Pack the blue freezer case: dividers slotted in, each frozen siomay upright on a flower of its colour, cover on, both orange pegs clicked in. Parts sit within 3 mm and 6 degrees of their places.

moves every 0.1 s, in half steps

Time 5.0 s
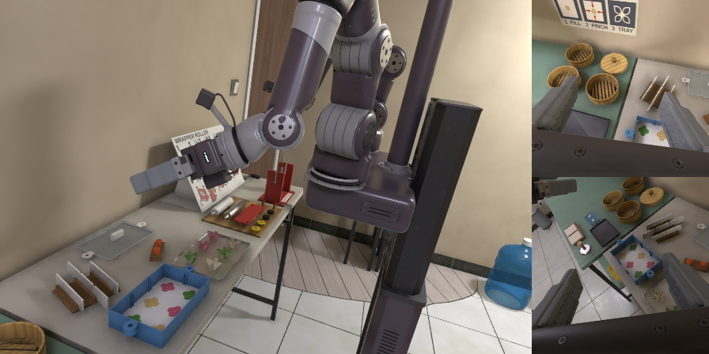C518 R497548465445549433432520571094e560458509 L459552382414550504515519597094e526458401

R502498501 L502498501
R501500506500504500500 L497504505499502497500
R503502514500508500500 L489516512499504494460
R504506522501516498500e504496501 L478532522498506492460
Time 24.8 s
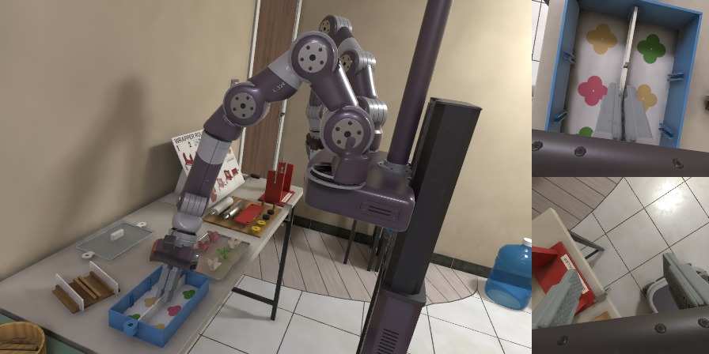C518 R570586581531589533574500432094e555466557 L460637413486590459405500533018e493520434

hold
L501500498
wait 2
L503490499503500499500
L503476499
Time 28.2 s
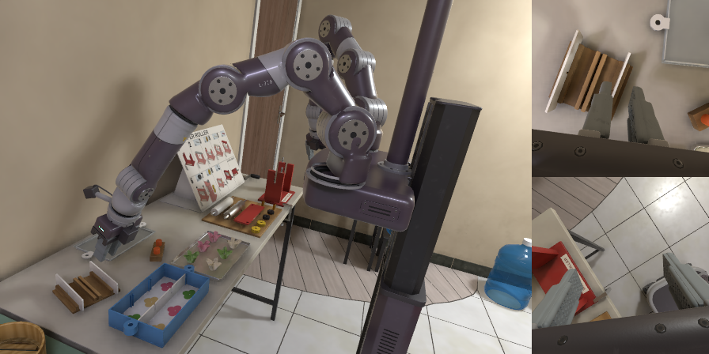C518 R570586581531589534574500432094e555466557 L418622429463591519546500589022e482513422

L479510510499530502500
L483512508499524502500
L489514505500518500500
L493516503500510500500
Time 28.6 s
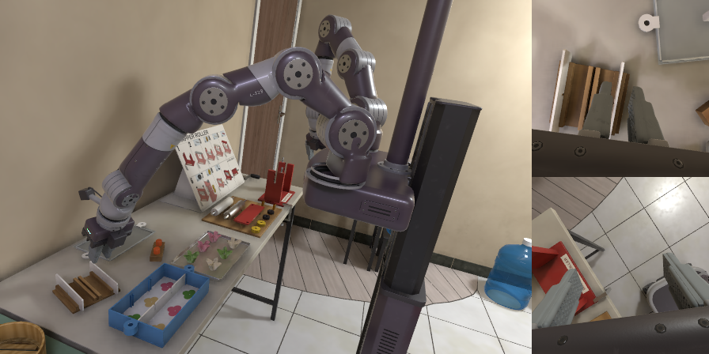C518 R570586581531589534574500432094e555466557 L415626431467591525560500580022e478518421

L499510502
hold
L503498499502500501500
L501498498
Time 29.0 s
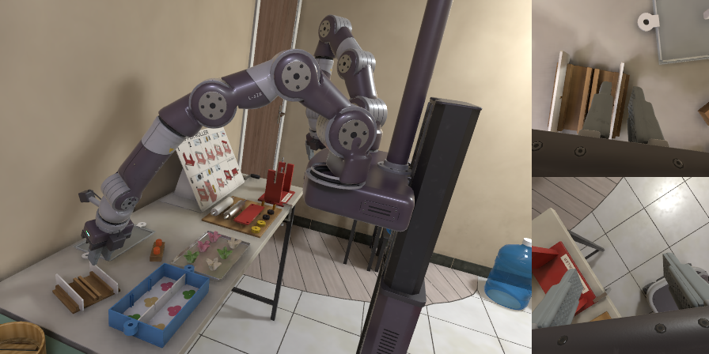C518 R570586581531589534574500432094e555466557 L415627431467591526561500579022e478520420

hold
L501500498
L503510499
L503522499
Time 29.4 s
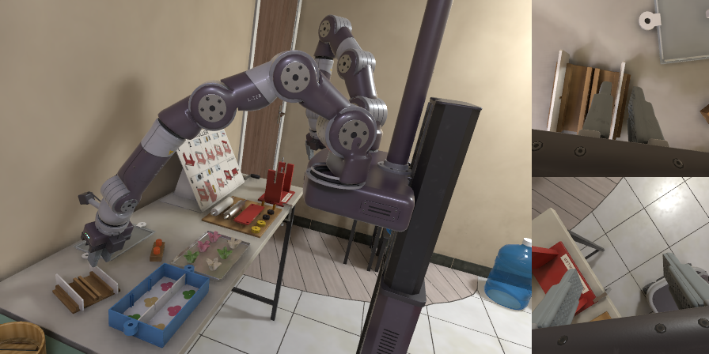C518 R570586581531589534574500432094e555466557 L414629431467591526561500579022e478521420

L500532500
L497536501
L495532504
L495522504
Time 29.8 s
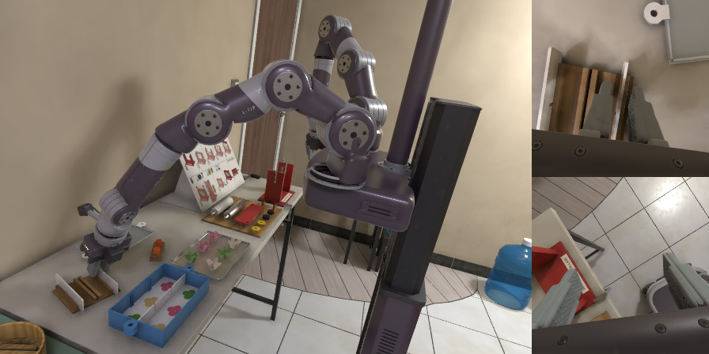C518 R570586581531589534574500432094e555466557 L414636432467591526561500579022e476528420

L498510503
hold
L503498499
L503498499500500500478
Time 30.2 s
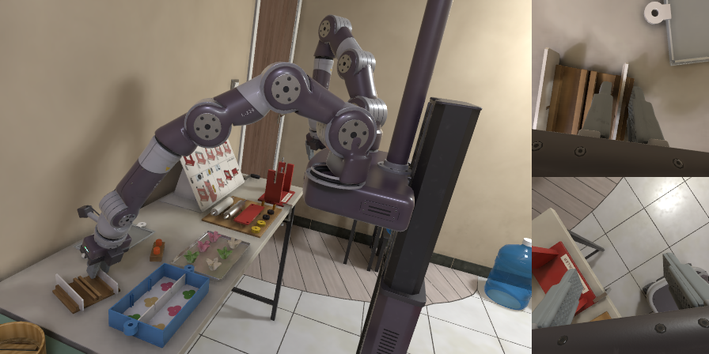C518 R570586581531589534574500432094e555466557 L413637432467591526561500579022e476530421

hold
hold
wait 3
L501482498
L503466499
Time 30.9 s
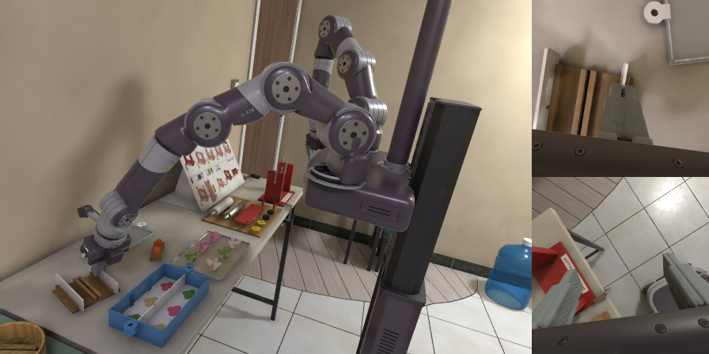C518 R570586581531589534574500432094e555466557 L413636432467591526561500579002e476529421

L506446499
L512434493500498500500
L538444475500492500500
L566464455500484500500
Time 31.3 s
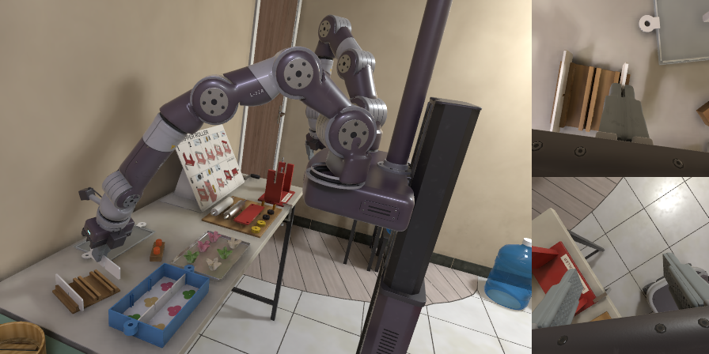C518 R570586581531589534574500432094e555466557 L417624430466591524559500581002e479516420

L583482444500480500500
L591492438500478500500
L591500438501478498500
L588504440501478498500
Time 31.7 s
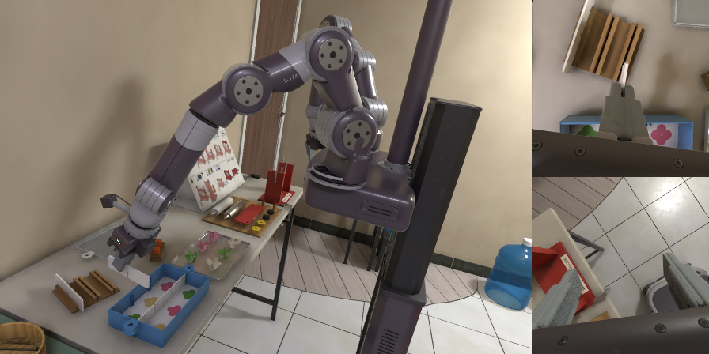C518 R570586581531589534574500432094e555466557 L435622418462590519545500589002e494511415

L580508448498480499500e555496482
L566510458498484499500e539498485
L547514469498488499500e520502487
L528514480500492500500e507504490
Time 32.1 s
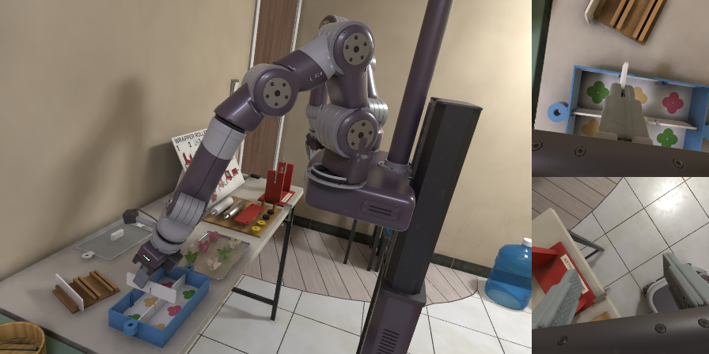C518 R570586581531589533574500432094e555466558 L449624409460590514534500594002e503510411

L514508490
hold
hold
hold
hold
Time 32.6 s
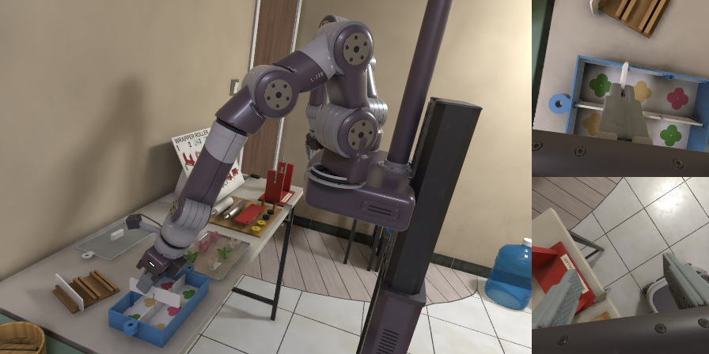C518 R570586581531589534574500432094e555466558 L450625407459590514532500595002e503510410

L502500501
L502502504501500498500
L504504505
L502506504499500497500
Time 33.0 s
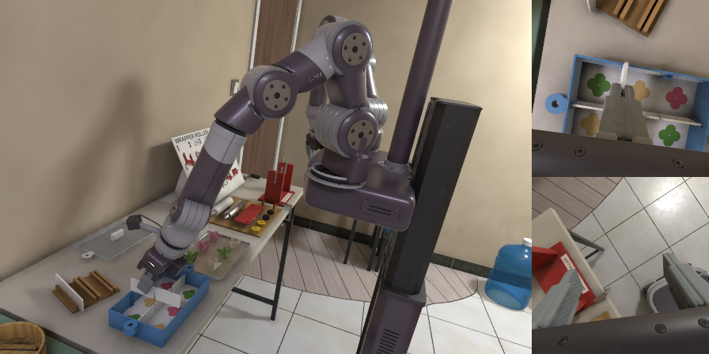C518 R570586581531589534574500432094e555466558 L450626408460591514532499595002e503511411

L502508504e487502498
L502510501
L500510500
L501508498
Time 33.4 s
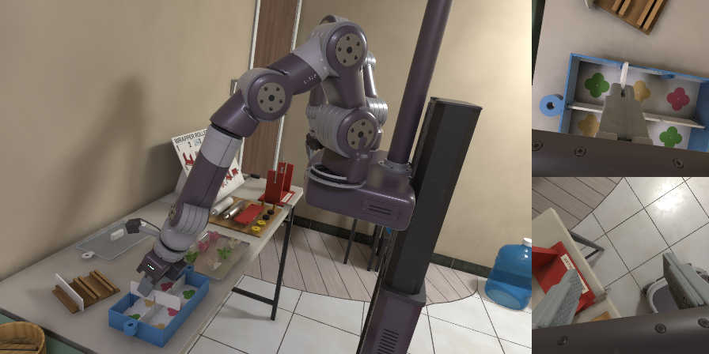C518 R570586581531589534574500432094e555466558 L450628409461591514532500595002e501512410

L503508499
L503510499e491506496
L502510501
L500508500
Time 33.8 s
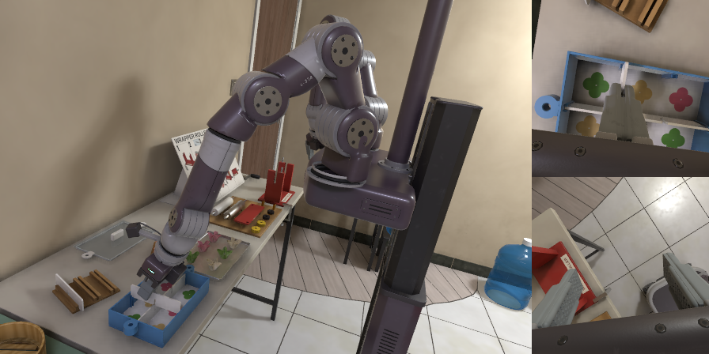C518 R570586581531589534574500432094e555466558 L450630409461591514532499595002e499514410

L501508498
L503508499
Re501500498 L503510499e489506495
L501510498e489506495
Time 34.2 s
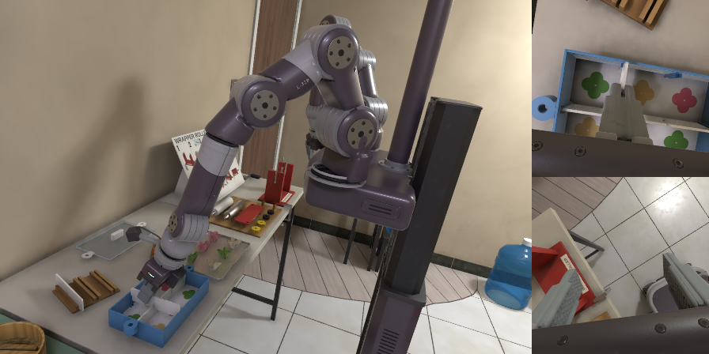C518 R570586581531589533574500432094e555466558 L450633409461591514532500595002e498515410

L501508498e495508497
L500508500e497506498
L502508501
L503508499
